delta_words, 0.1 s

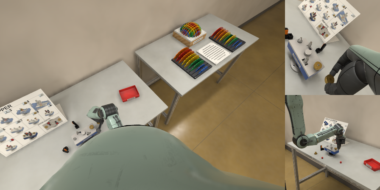R -292 857 334, -1 100 0, -90 0 44, 10, tips 19 36 148, 21 76 150, 8 54 76, -13 51 68. Base. Camera 988, 0 85 53, 100 0 0

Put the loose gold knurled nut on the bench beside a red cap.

R right 12 down 47 away 9 tipaway 0 close 10t502513497i502488496m500500500r500500501 B500500500
